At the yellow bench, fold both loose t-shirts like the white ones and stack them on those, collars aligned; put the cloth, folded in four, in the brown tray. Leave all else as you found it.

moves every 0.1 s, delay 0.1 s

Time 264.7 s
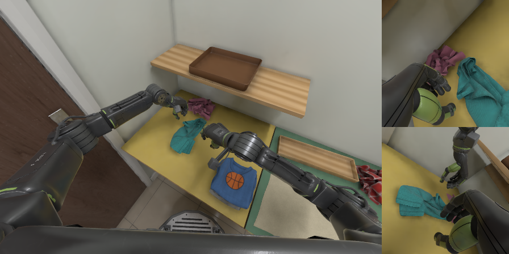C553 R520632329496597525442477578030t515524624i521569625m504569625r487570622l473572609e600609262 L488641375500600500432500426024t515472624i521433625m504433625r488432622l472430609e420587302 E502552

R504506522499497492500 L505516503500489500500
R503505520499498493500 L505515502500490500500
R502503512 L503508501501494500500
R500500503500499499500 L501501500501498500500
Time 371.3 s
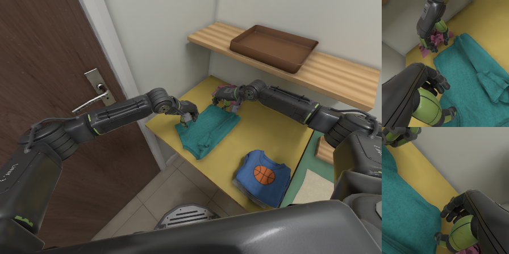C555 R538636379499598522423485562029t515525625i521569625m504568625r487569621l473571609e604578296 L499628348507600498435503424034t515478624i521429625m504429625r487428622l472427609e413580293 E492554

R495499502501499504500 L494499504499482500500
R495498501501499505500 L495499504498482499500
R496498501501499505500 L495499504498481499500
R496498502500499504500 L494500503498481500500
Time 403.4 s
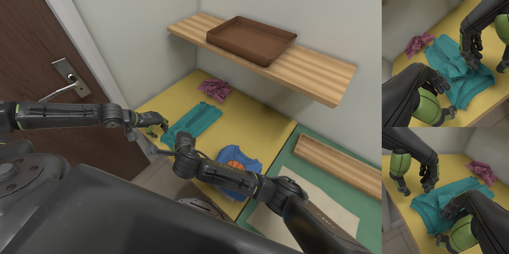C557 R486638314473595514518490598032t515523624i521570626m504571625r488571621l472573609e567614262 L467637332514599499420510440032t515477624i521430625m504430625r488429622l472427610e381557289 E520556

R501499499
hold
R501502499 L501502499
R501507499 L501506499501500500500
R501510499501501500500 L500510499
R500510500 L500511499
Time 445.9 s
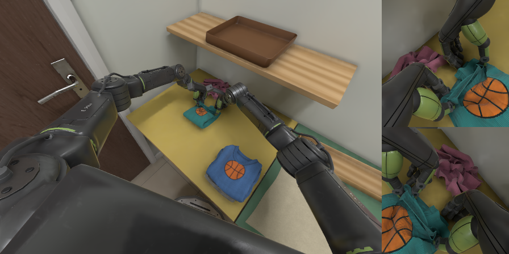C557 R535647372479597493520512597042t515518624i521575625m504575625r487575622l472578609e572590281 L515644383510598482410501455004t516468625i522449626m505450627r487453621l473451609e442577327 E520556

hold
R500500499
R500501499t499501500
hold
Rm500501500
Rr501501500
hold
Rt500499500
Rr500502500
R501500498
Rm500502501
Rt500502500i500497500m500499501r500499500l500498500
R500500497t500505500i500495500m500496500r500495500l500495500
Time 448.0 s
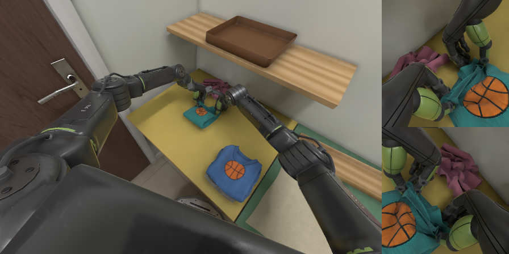C557 R535647370479597493520512597020t515528625i521563626m504564625r488564622l472566609e573591280 L515644383510598482410501455004t516468625i523449626m505450627r487453621l473451609e442577327 E520556

R500498496t500505500i500494500m500495500r500495500l500494500
R500499497t500505500i500494500m500495500r500495500l500495500
R500499497t500505500i500494500m500495500r500495500l500495500
R500499496t500505500i500493500m500495500r500495500l500494500
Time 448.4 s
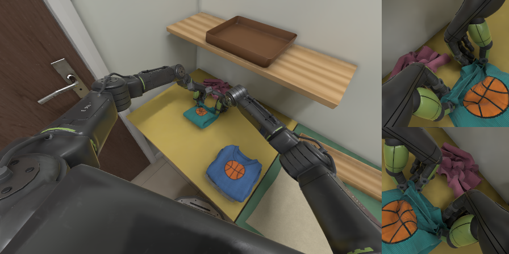C557 R535647369479597493520512597009t515534625i521556626m504558625r488558622l472558609e574592279 L515644383510598482410501455004t516468625i523449626m505450627r487453621l473451609e442577327 E520556

R500499496t500506500i500493499m500495500r500495500l500494500
R500499497t500507500i500492498m500494500r500495500l500494500
Rt500508499m500494500r500495500l500495500
Rt500505499i500496499m500494500r500495500
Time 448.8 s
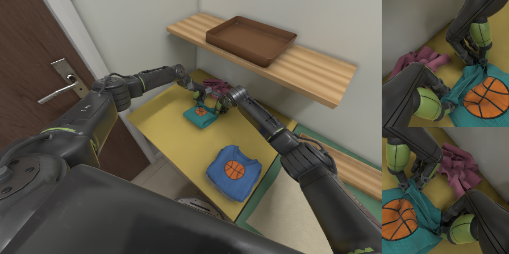C557 R534647368479597493520512597002t515535626i521553626m504553626r488552622l472551610e575592279 L515644383510598482410501455004t516468625i523449626m505450627r487453621l473451609e442577327 E520556

Rt500511497i499494498m500497498r500496500
Rt501518494i499490496m501496497
Rt502524491i498486494m501495496
Rt502525491m501494497
hold
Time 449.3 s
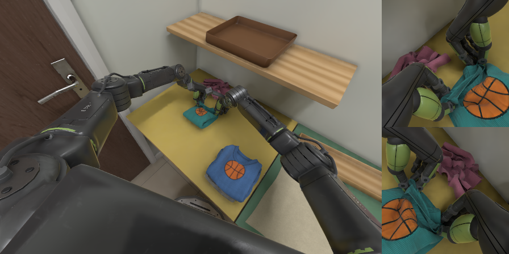C557 R534647368479597493520512597000t515537626i521553626m504552626r488547622l472549609e575592279 L515644383510598482410501455004t516468625i523449626m505450627r487453621l473451609e442577327 E520556

hold
R500493497503500500500e507498499 L500495498501499499500
R499488496506500500500 L499489497502499498500e490493501
R499485495506499500500 L498486497502499498500
R498486494506499501500 L498485497501498499500
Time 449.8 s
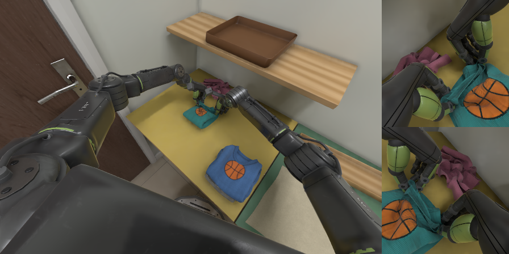C557 R534645367479598497520508598000t515538626i520554626m504552626r488547622l472549609e578592277 L515643383511598483411503455004t516469625i522450626m505450627r487453621l473451609e440575327 E520556

R498486495507499501500 L499486497501498499500i497513495
R499486495507499501500 L499486497501499499500
R499486495506499501500 L499486496501499498500
R499487496505499501500 L498487497502498498500
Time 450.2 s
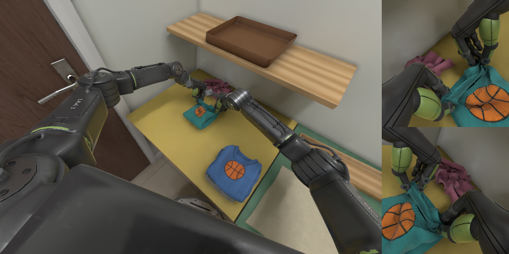C557 R533639366478597506519498598000t515538626i520554626m504552626r488547622l472549609e582594274 L514637382513598485412505453004t515468625i521449626m505450627r487453621l473451609e435572327 E520556

R498491497 L499492497
R499496498501500500500 L500496498500500500500
R501499499
hold
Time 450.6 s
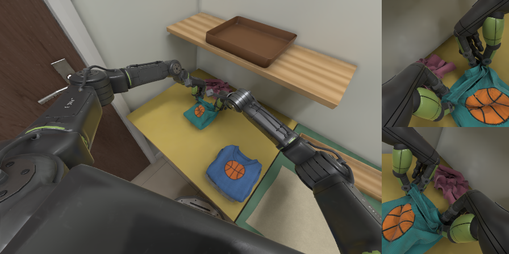C557 R532636365477597511518494598000t515538626i520554626m504552626r488547622l472549609e584594273 L514634381515598487413507452004t515468625i520449626m505450627r487453621l473451609e432571327 E520556

hold
hold
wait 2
R498490496502501500500 L498491496
R496482492502502499500 L496482493501500499500
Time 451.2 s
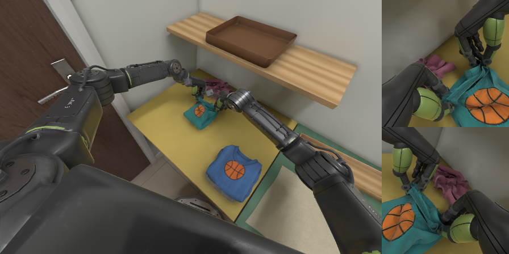C557 R533636365477597510518494598000t515538626i520554626m504552626r488547622l472549609e584594273 L514634381515598487413507452004t515468625i520449626m505450627r487453621l473451609e432571327 E520556

R495479491502503499500 L494478493502499498500
R495479491502503499500 L494479492501499498500
R495480491502503499500 L495480492501500498500e487489498
R496479492502503499500e502495503 L495479493501500498500
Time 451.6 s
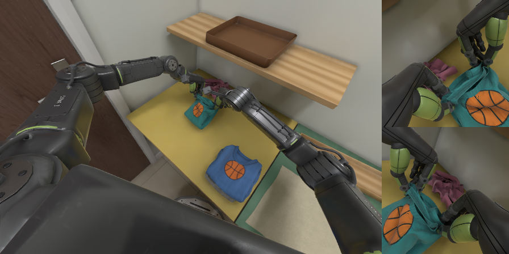C557 R530628362479597514522490597000t515538626i520554627m504552626r488547622l472549609e585594273 L511626379517598488413510451004t515468625i520449626m505450627r487453621l473451609e425567326 E520556

R495479492502502499500e501493504 L495480493501499498500
R495479492502502499500e500494504 L495479492501499498500
R494480490 L494479490
R494480488501501500500 L494479488500500499500
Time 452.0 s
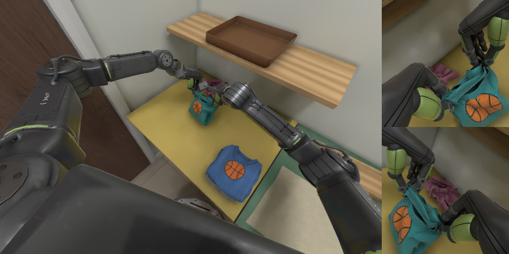C557 R528619359482597518525487596000t515538626i520554627m504552626r488547622l472549609e586592274 L509617376521597490414513451004t515468625i520449626m505450627r487453621l473451609e419562324 E520556

R494479487 L494479487500500498500
R494479487501500500500 L494479487
R494479487502500500500 L494479488501500499500
R494480487 L495479488
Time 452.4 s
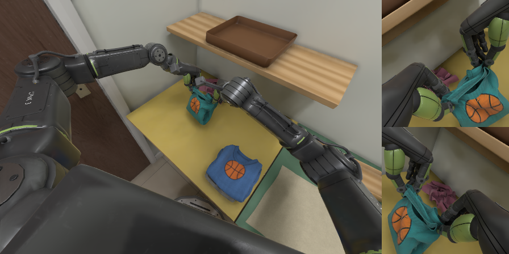C557 R525610354482596520526485595000t515538626i520554627m504552626r488547622l472549609e586590275 L506608371523597491414515450004t515468625i520449626m505450627r487453621l473451609e412558322 E520556

R494480487 L495479487
R495480487501500499500 L495479487500500499500
R498480487e501491504 L497480487
R500480487501500500500e503491503 L501480487501500499500
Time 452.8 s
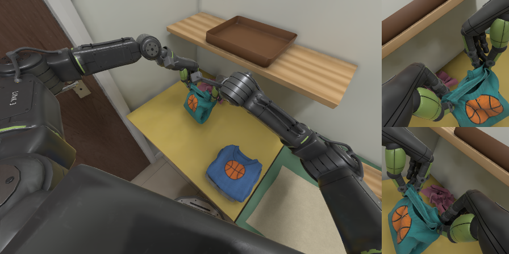C557 R523601349483596522526483595000t515538626i520554627m504552626r488547622l472549609e585588277 L503600366524597492415517450004t515468625i520449626m505450627r487453621l473451609e407555319 E520556

R503480487502501500500e504493502 L503479487501500498500
R503481487 L503480487
R502480487501500500500 L502480487500500499500
R502481488501500500500e505488503 L502482488501500499500
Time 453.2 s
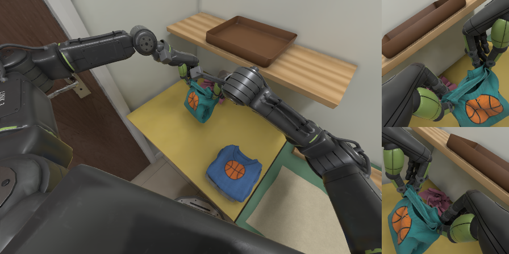C557 R523593344483596524527481594000t515538626i520554627m504552626r488547622l472549609e587585278 L504591361526596493415519450004t515468625i520449626m505450627r487453621l473451609e404552317 E520556

R502489492e505488503 L501488492
R501496496
hold
hold
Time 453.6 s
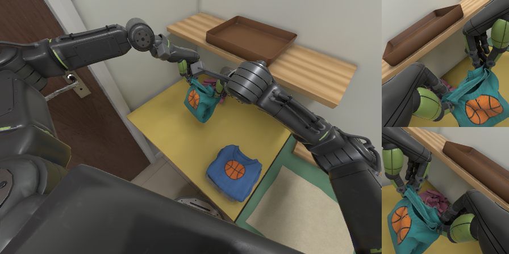C557 R523588341483595525527480594000t515538626i520554627m504552626r488547622l472549609e589581279 L504587358527596494415520451004t515468625i520449626m505450627r487453621l473451609e403550316 E520556

hold
hold
B498499499
B489496497
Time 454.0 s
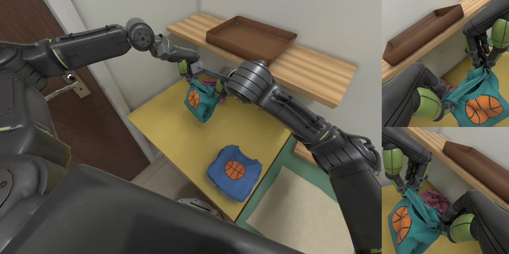C557 R523588341483595525527480594000t515538626i520554627m504552626r488547622l472549609e589581279 L504587358527596493415520451004t515468625i520449626m505450627r487453621l473451609e403550316 E520556

B476490495
R500497494501500500500 B463485492
B453481489
B447479487
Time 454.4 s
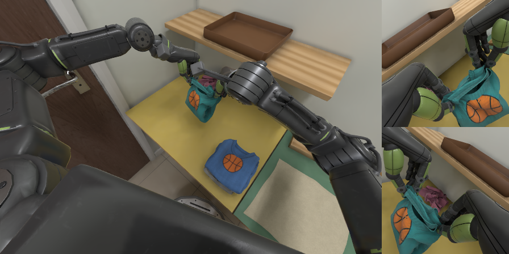C557 R523588339483595525527480594000t515538626i520554627m504552626r488547622l472549609e589581276 L504587356527596493415520451004t515468625i520449626m505450627r487453621l473451609e403550313 E520556

B447479487
B452481489
B460485491
R500501504 B471489493
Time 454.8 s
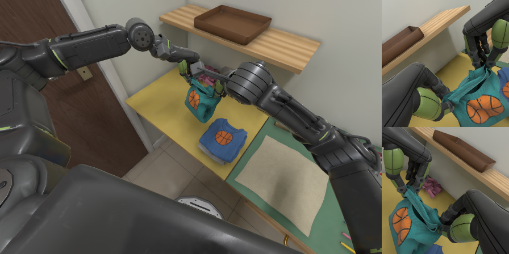C556 R523588341483595526527479594000t515538626i520554627m504552626r488547622l472549609e588581281 L504586358527596494415520451004t515468625i520449626m505450627r487453621l473451609e403550317 E520556

B485494496
hold
hold
hold
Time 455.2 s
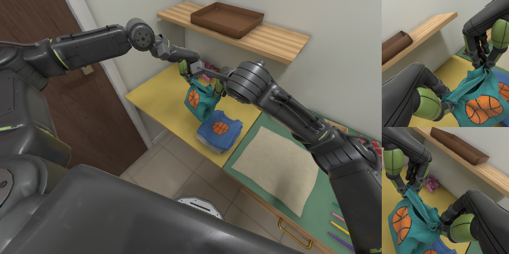C556 R523588342483595526527479594000t515538626i520554627m504552626r488547622l472549609e589581281 L504586359527596494415520451004t515468625i520449626m505450627r487453621l473451609e403550318 E520556

hold
hold
hold
hold
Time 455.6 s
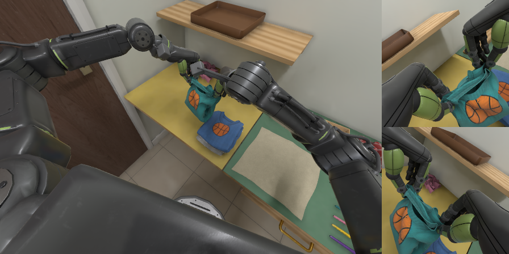C557 R523588341483595525527480594000t515538626i520554627m504552626r488547622l472549609e589581279 L504587358527596493415520451004t515468625i520449626m505450627r487453621l473451609e403550315 E520556

hold
hold
hold
E499500
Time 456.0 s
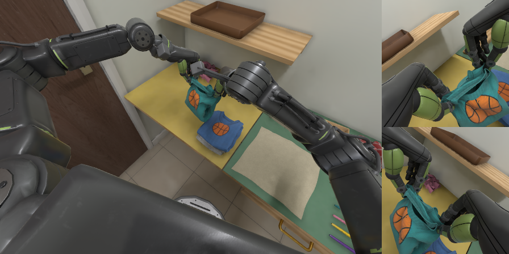C557 R523588341483595525527480594000t515538626i520554627m504552626r488547622l472549609e589581279 L504587358527596493415520451004t515468625i520449626m505450627r487453621l473451609e403550316 E520556

E484498
E461495
E445493
R501499499 E448494
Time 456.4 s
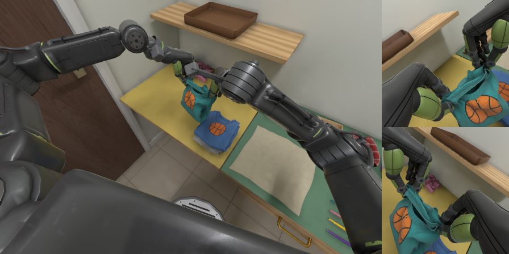C556 R516588342482595524521480596000t515538626i520554627m504552626r488547622l472549609e586581284 L496587358527596495419520446004t515468625i520449626m505450627r487453621l473451609e398550310 E516555

hold
hold
hold
hold
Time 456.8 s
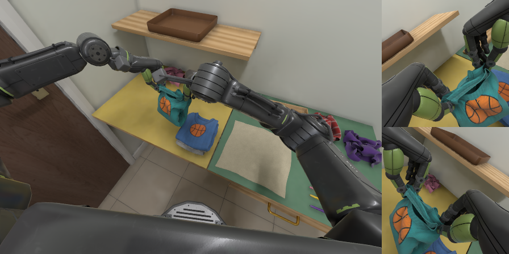C555 R496589343478595521504480598000t515538626i520554627m504552626r488547622l472549609e575582298 L474587355528596500429520432004t515468625i520449626m505450627r487453621l473451609e385551290 E506554

hold
hold
hold
hold
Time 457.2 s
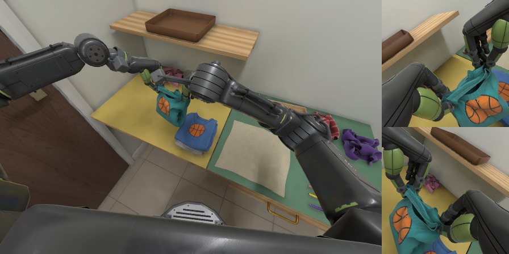C555 R496589343478595520504480598000t515538626i520554627m504552626r488547622l472549609e574582298 L473587355528596500430520432004t515468625i520449626m505450627r487453621l473451609e385551290 E506554

hold
R509499496500498500500 L508499494500498500500
R516499494500496500500 L515499489500496500500
R520500493500495500500 L518499488500495500500
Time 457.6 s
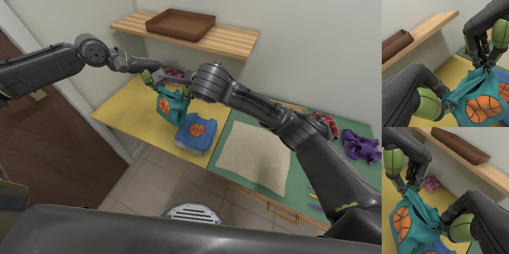C555 R497589343478595520503480598000t515538626i520554627m504552626r488547622l472549609e576582298 L474587354528596500431520431004t515468625i520449626m505450627r487453621l473451609e385550290 E506554

R520500493500495500500 L518499488500495500500
R518500493500495500500 L517499488500495500500
R518499494500495500500 L516500488500495500500
R518500494500495500500 L516500488500495500500
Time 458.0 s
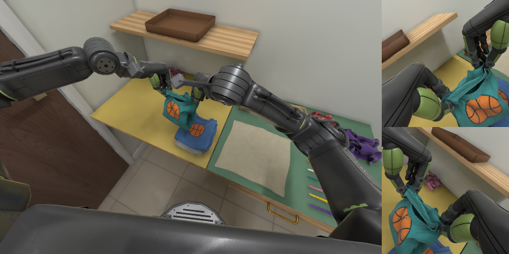C555 R505589340476595519495480598000t515538626i520554627m504552626r488547622l472549609e585583294 L481587349528596502436520426004t515468625i520449626m505450627r487453621l473451609e386549292 E506554

R518501493500495500500 L517500488500495500500
R517504494499496500500 L516504489500495500500
R515508495499496500500 L514508491499496500500
R514510495499496500500 L513510491499497501500
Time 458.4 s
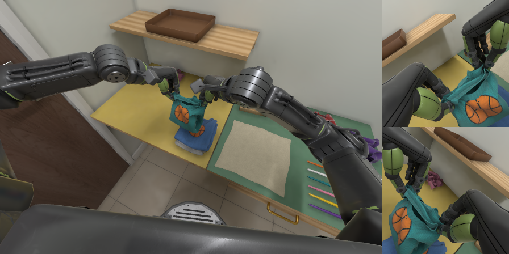C555 R512590338475595516488480597000t515538626i520554627m504552626r488547622l472549609e594584289 L488588345527596505442520421004t514468625i520449626m505450627r487453621l473451609e389550295 E506554

R514510495499496500500e518501486 L513510491499497501500
R514510495498496500500 L513510491499496501500
R513510495498496500500 L512510492499496501500e512501510
R508506496 L508506494e507499506
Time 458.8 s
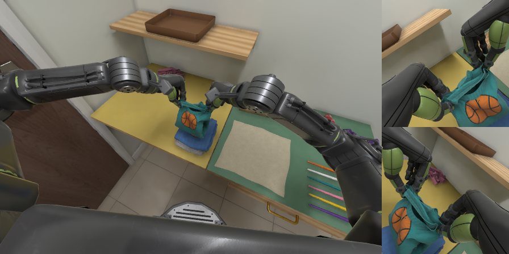C555 R518595336474596513482482597000t515538626i520554627m504552626r488547622l472549609e601585283 L493594341526596504446518418004t514468625i520449626m505450627r487453621l473451609e393552299 E506554

Le502500502
hold
hold
hold
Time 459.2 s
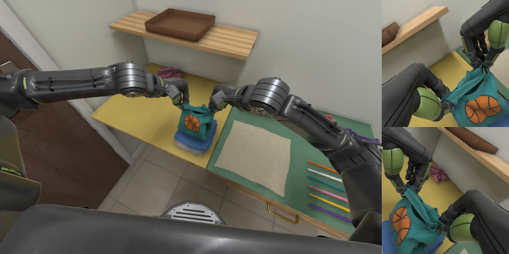C555 R520597335474596511480483597000t515538626i520554627m504552626r488547622l472549609e603586280 L495595340525597504448518417004t514468625i520449626m505450627r487453621l473451609e395552300 E506554

hold
hold
hold
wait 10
R498502494 L498502494
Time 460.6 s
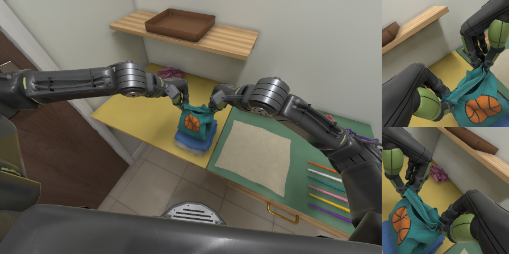C555 R520597335474596511480483597000t515538626i520554627m504552626r488547622l472549609e603586280 L495595340525597504448518417004t514468625i520449626m505450627r487453621l473451609e395552300 E506554

R495505489 L495505489
R494506487 L494506487
R495507488 L495506488
R497508493 L498508493499500501500
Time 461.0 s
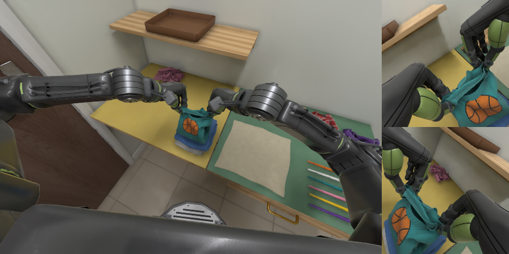C555 R518599331474596511480483597000t515538626i520554627m504552626r488547622l472549609e603587280 L494597337526597505448518417004t514468625i520449626m505450627r487453621l473451609e393553298 E506554

R500508499 L501509499
R502509502499499500500 L502508502
R503509503 L502508503499501500500
R503506506498500499500 L503507505498501501500
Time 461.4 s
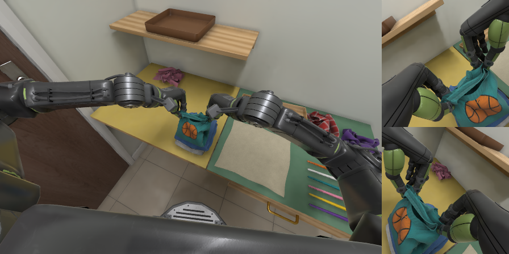C555 R518603330474596510480484597000t515538626i520554627m504552626r488547622l472549609e603590278 L493601336525597504448516416004t514468625i520449626m505450627r487453621l473451609e393555298 E506554

R504504508498501499500 L505504509498501501500
R505503510498501500500 L505503511499502501500
R505504510498501500500 L505503511499502501500
R505503510498501499500 L505504511498502501500
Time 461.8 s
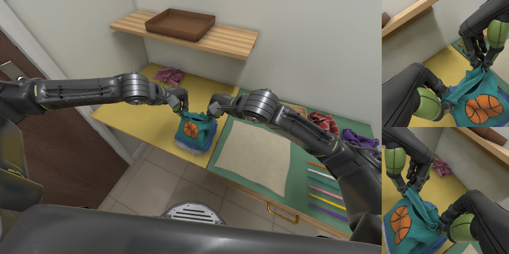C555 R520606334475596508480487597000t515538626i520554627m504552626r488547622l472549609e603590278 L495604340523597500445513417004t514468625i520449626m505450627r487453621l473451609e396556301 E506554

R505503509498501499500 L506504511498502501500
R504505508499501500500 L505505510499502501500
R503507507499502500500 L504506508499502501500
R504507506 L504507508499502501500
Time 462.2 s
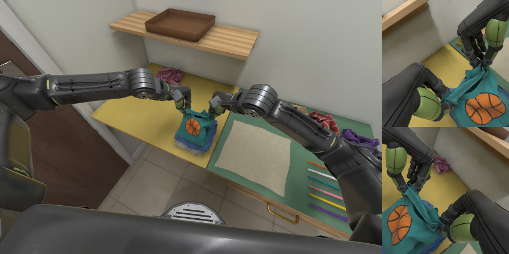C555 R522608338476597505482490598000t515538626i520554627m504552626r488547622l472549609e603589279 L497606345522598497443510419004t514468625i520449626m505450627r487453621l473451609e399556303 E506554

R504507506498501500500 L504507508499502501500e509499506
R503507507498501500500 L504507508499501501500e509499506
R503507507499502499500 L504507508499501501500
R504507506499502499500 L504507508499502501500
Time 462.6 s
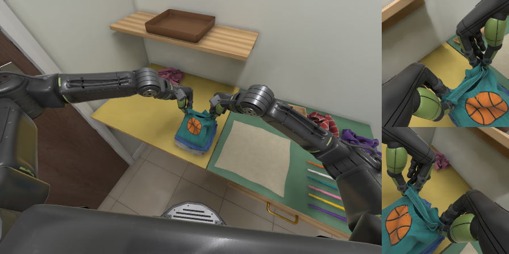C555 R523612342476597503484493598000t515538626i520554627m504552626r488547622l472549609e602590278 L499611349520598495440508420004t514468625i520449626m505450627r487453621l473451609e403556306 E506554

R503506506499501500500 L504506508499502501500
R502508506498501500500 L503508506499502501500
R502508505 L502508505499502501500
R502508504499501500500 L502508505499501501500
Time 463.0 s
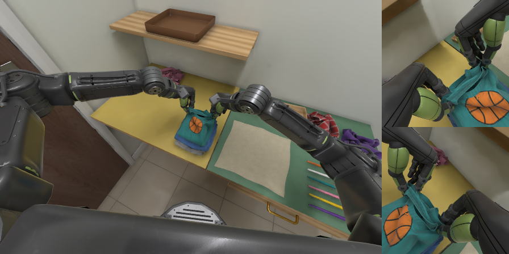C555 R524616345477597501486495599000t515538626i520554627m504552626r488547622l472549609e601591279 L500614352518598492438505422004t514468625i520449626m505450627r487453621l473451609e406557308 E506554

R502509503498501499500 L503509505499501501500
R502509504 L503509505499501501500
R502508504499501500500 L503509505499502501500
R502508504498501500500 L502508505499502501500
